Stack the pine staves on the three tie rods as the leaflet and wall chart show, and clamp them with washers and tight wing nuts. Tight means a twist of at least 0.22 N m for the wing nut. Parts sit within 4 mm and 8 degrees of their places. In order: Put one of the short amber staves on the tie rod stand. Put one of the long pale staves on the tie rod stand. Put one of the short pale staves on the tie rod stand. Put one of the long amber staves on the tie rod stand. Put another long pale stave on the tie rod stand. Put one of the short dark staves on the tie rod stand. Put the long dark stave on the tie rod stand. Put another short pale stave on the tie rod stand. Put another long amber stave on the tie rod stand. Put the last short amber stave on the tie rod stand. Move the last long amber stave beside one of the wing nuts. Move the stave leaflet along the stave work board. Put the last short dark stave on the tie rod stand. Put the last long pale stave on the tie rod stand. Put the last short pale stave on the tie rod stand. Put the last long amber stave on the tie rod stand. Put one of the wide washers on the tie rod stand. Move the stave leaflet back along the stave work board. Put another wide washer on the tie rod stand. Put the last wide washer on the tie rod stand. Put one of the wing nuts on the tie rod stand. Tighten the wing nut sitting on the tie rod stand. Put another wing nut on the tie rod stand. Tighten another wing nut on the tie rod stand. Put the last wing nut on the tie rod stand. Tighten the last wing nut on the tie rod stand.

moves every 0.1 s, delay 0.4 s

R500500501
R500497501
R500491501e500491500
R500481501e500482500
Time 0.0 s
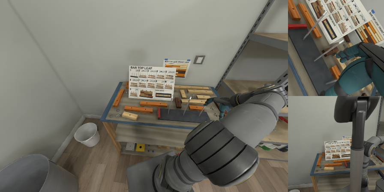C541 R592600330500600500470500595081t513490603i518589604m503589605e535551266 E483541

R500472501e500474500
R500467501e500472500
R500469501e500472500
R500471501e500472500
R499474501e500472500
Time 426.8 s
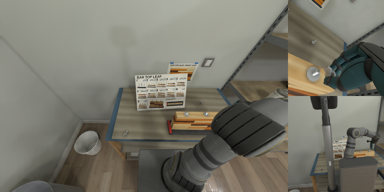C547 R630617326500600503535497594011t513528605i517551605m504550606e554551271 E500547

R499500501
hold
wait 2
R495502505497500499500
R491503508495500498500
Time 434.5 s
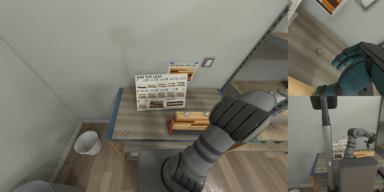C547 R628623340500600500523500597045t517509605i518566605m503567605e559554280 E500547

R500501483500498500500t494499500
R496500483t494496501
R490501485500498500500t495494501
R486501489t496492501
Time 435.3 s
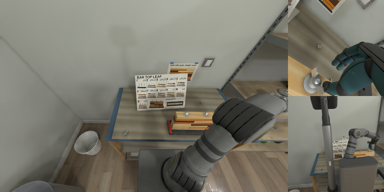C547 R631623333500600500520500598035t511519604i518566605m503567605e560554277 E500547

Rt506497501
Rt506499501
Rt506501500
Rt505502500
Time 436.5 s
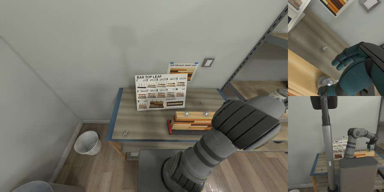C547 R626623332500600500518500598045t514509605i518566605m503567605e556552274 E500547

R494500516500499500500t501504500
R499500517500498500500t501504500
R504500517
R510500514t500505499
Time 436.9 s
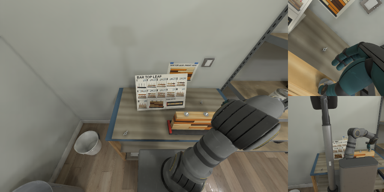C547 R624623333500600500517500598043t514511605i518566605m503567605e556552274 E500547

R514500511500499500500
R517500505500498500500t498504499
R518500500t497502500
R516500494
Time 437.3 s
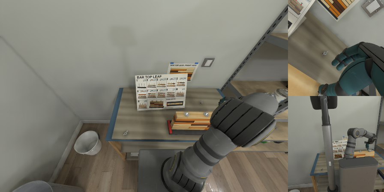C547 R624623338500600500516500599042t515512605i518566605m503567605e558553277 E500547

R514500490500499500500t496500500
R509500486500498500500
R505501484t495498500
R500501483t495497500
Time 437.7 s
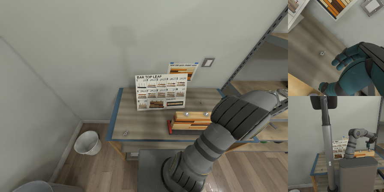C547 R628623340499600500514500599040t516515604i518566605m503567605e561555280 E500547

R495501483500499500500t495495500
R490501486500498500500t497493500
R486500490
R483500495500498500500t501492501
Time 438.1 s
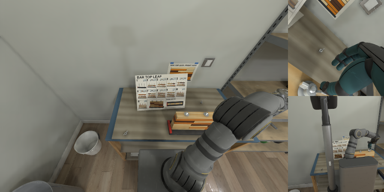C547 R632623336500600500512500599037t513517604i518566605m503567605e562555279 E500547

R482500500
R482500506499498500500t503495501
R485500511t505497500
R489500515500498500500t506499500
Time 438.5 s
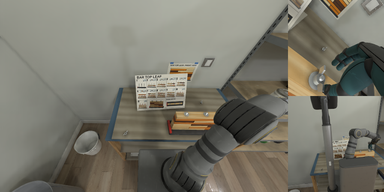C547 R629623331500600501511499599040t509514604i518566605m503567605e560554277 E500547

R494500517t506501500
R500500518500499500500t505503500
R505500517500499500500t504505500
R510500515t503507500
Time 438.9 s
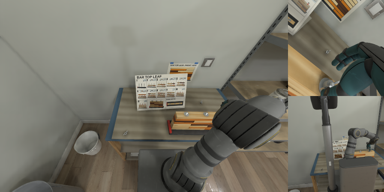C547 R624623332500600500509500600046t508508605i518566605m503567605e557552275 E500547

R513500511500498500500t502508500
R516500506t501509500
R517500501t499508500
R516500495500499500500t497507500
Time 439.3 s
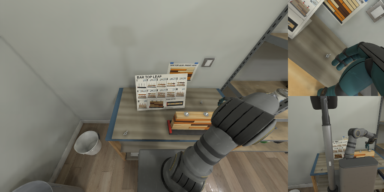C547 R623623338500600500507500600048t514506604i518566605m503567605e558553277 E500547

R514500490500498500500
R510500486t495502499
R506501484t494500499
R500501483500499500500t493497500
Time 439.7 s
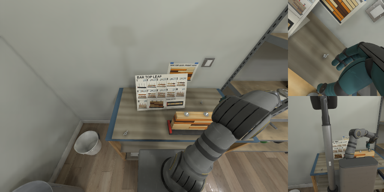C547 R628623340500600500506500600042t517512605i518566605m503567605e562556281 E500547

R495501483500498500500t494494500
R490501485t495492501
R486501488500498500500t497491501
R483500494t500490501
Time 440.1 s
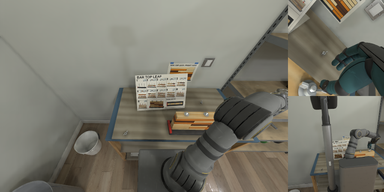C547 R631623336500600500504500600034t515520604i518566605m503567605e564556280 E500547

R482500500500498500500t502492500
R484500506t504493500
R487500510t506496500
R491500509
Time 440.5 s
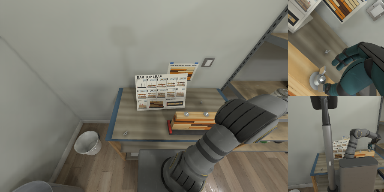C547 R629623332500600500502500600038t508516604i518566605m503567605e561555277 E500547

Rt508501501
Rt509504501
Rt509506501
Rt508507500
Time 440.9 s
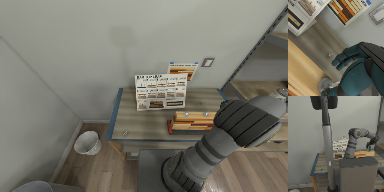C547 R623624333500600500501500600047t507507604i518566605m503567605e558553275 E500547

Rt507508500
Rt506509500
Rt505509500
R499499502500500500500
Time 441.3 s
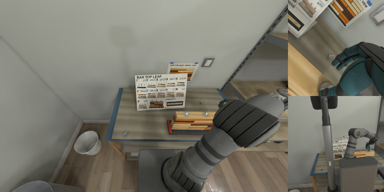C547 R623624333500600500500500600048t512506605i518566605m503567605e558553276 E500547

Rt499506500
R503499498t497504500
R507498494t496503499
R508494493t495503499
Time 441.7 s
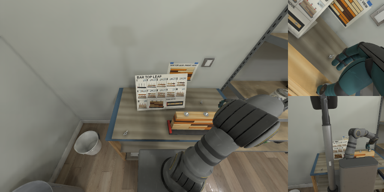C547 R622624334500600500500500600042t518512605i518566605m503567605e558553275 E500547

R508489495t493501499
R506488495t491500500
R505490492t490500500
R502496491t496499500
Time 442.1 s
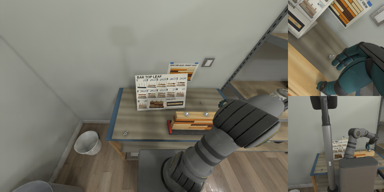C547 R623623333500600500500500600039t520515604i518566605m503567605e559553275 E500547

Rt500497500
R500500497
Rt502498500
hold
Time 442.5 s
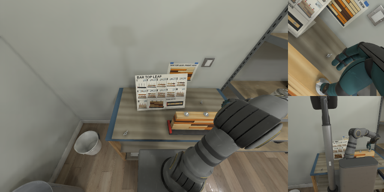C547 R625620331500600500500500600039t512515604i518566605m503567605e558553274 E500547

hold
R501503500500492500500t500504500i500497500m500497500
R502507499500485500500t500509500i500491500m500491500
R502510499500485500500t500512500i500488500m500488500
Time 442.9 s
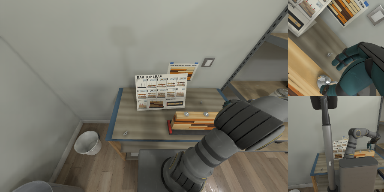C547 R625620329500600500500500600042t513512604i518566605m503567605e558552274 E500547

R502509500500493500500t500511500i500488500m500488500
R499506501500510500500t500502500i500498500m500499500
R498503502500526500500t501511497i500493498m500496499
R498501502500537500500t500502500i500498500m500498500
R499499502500541500500
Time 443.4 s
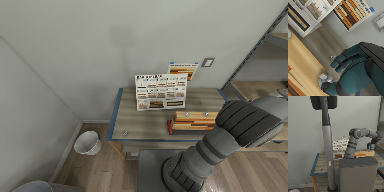C547 R625622328500600500487500599024t513521604i518557605m503557605e562554276 E500547

R500499503500542500500t500501500i499500500
R501499503500542500500t502512496i500493497m500497498
R501500503500542500500t502514495i500492497
R501500503500542500500t503515496i500492498m500494498
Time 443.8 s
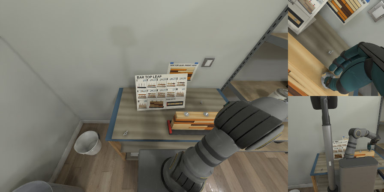C547 R625623329500600500515500599013t513527604i518551605m503553605e556551272 E500547

R502499504500542499500t503514496i500495499m500493498
R502499504500542499500m501492497
R503500504500543499500m501492498
R503500503500543499500t503509498i500499500m500494499
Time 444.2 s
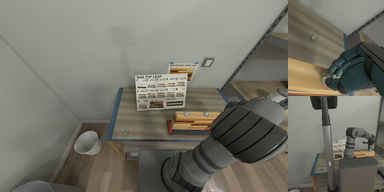C547 R625623329499600500554501584009t511528603i517546603m503553605e551550268 E500547

R504500503500543499500t503505499i500503501m500495499
R504500502500543499500t504503500i500505502
R504500501499543499500t505502500i500505502m500496499
R504500500499544500500t506502500i500504502
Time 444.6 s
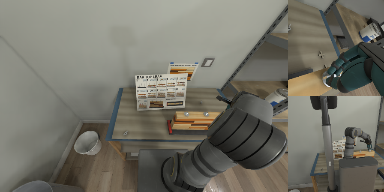C547 R626623330499600500590501544006t510529603i518542602m504553605e549549268 E500547

R504500500499544500500i500503501m499497499e499513540
R503500499500543500500t505502500
R502500499499543499500i500502500
R502500498499543500500t505502499
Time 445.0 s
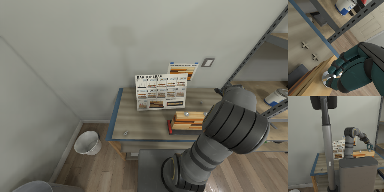C547 R627623330500600501600500497011t509526604i518547604m504553606e549551276 E500547

R502500498499543500500
R501500498500540500500
R500500498500529500500t506504500
Rt506508499i500498499
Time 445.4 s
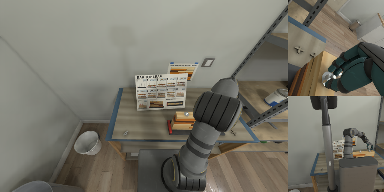C547 R627623330500600501590500455014t508525605i518549605m504553606e549555286 E500547

Rt506510498i500496499m500496498
Ri500497499
hold
R499500499t506508499
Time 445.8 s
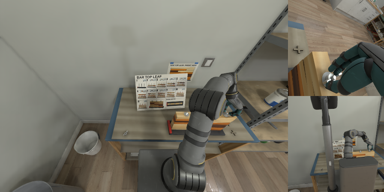C547 R628623329500600500561500421016t507524604i518550605m504553606e552562297 E500547

R499500499500494500500t506506499i500502501m499497499
R499500500500483500500t505498500i500509501m499503499
R499500500500473500500t505490501i500517502m499509500
R499498501500470500500t504487501i500517501m499509500
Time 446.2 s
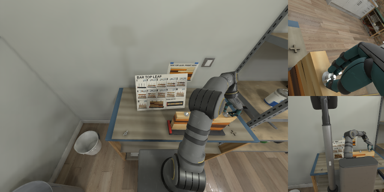C547 R628623329500600500557500418013t507525604i518547604m505554606e552563298 E500547

R499495501500473500500t503487500m499511500
R499490502500479500500t501493500m500506500
R499488501500475500500t500498500
R498491501500461500500
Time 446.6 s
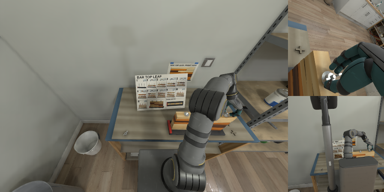C547 R628623330500600500575500433031t512518605i518561606m504561606e550559293 E500547

R497496501500446500500
R496499501500437500500
R496500501500437500500
R497500500500442500500
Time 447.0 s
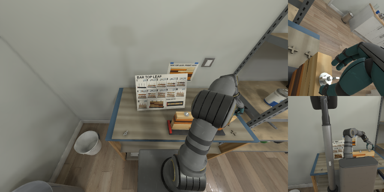C547 R627620330500600500589500453043t513512605i518566606m504567605e549556287 E500547

R497499500500447500500
R498499499501451500500
R499499499501453500500
R500499498501453500500
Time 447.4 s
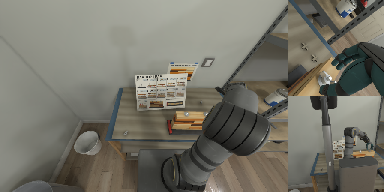C547 R626620330500600500598501521042t512512605i518566606m504567605e548550272 E500547

R500499499501449500500
R500499499501443500500
R500498499501438500500
R500498499502434501500
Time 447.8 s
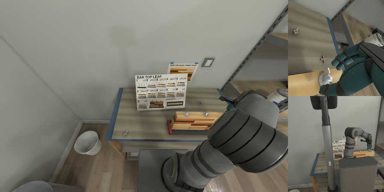C547 R625620329500600499566501575042t512512605i518566606m504567605e549549266 E500547

R500499499501433501500
R501500498501432501500
R501501497500433501500
R501501497500433501500
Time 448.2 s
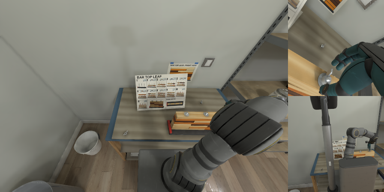C547 R625620329501600499515501599042t512512605i518566606m504567605e554551271 E500547

R502501497499433501500
R502501497499434501500
R502501498499450502500
hold
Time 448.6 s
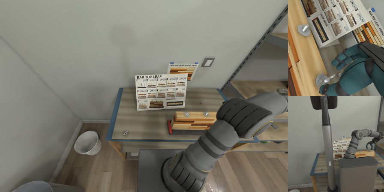C547 R625619328501600500434501575042t512512605i518566606m504567605e571562284 E500547

R500501500500490501500
R499500500
hold
hold
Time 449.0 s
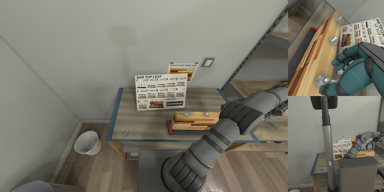C547 R626620327500600500403500523042t512512605i518566606m504567605e582574290 E500547

R501503501499497500500t500506500i500495500m500495500
R501507502499495500500t500512500i500490500m500490500
R501510502499495500500t500513500i500487500m500488500
R500509501500499500500t500504500i500496500m500496500
R499506500500511500500t501510497i500493498m500496498
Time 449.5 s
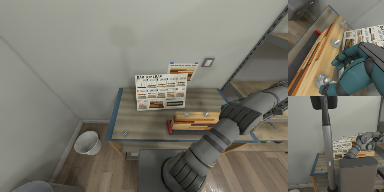C547 R626620327500600500402500521042t512512605i518566606m504567605e582574290 E500547

R498503499500524500500t500503500i500496500m500497500
R498500500500533499500t501506498i500495499m500497499
R497500500500537500500t501514495i500490497m500495499e479475490
R497499501500538500500t503524489i499485493m500493496
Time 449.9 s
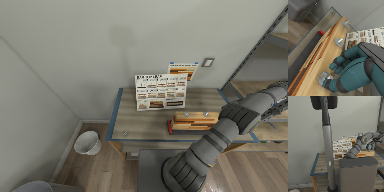C547 R626623327500600500402500517021t512523605i518556606m504557606e583575291 E500547

R497499501500538500500t503521491i499489495m500495497
R496498503500538500500t504516494i500496499m500496499
R496498504500538500500t506513496i500498500
R497499505500538500500t508512496m499496499
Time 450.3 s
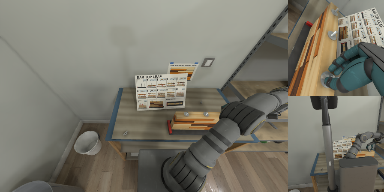C547 R626623327500600500411500546011t512528604i518549604m504553604e579569288 E500547

R497499505500538500500t510510497i500503501m499496499
R498499505500538500500t510507498i500504501m499498499
R499499505500537500500t511506499i500506502m499499500
R499499504500527500500t507506500i500504502m499498500
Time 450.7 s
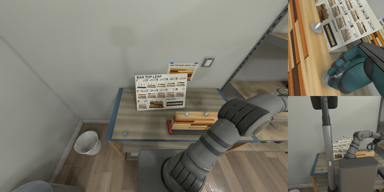C547 R625623327500600499439500580005t506529603i517541602m505553604e571562285 E500547

hold
hold
Rt509506499
Rt509505500i500501500
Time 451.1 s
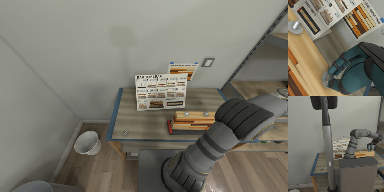C547 R625623328499600499483500599011t505527603i517547603m505553605e561555278 E500547

Rt509504500
R501500502500506499500t509503500i500502500
R500500502500515499500
R501500503500524499500t509503500m499499500
R501500503500529500500
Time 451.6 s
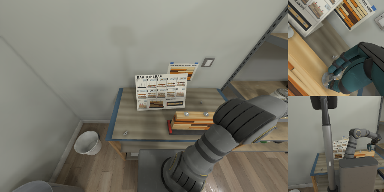C547 R625623328499600500491500600012t503526604i517548604m504553605e560554278 E500547

R501500503500531500500t510506500m499498500
R501500502500532500500t511507500i500499500
R502500502500526499500
R501500501500517499500
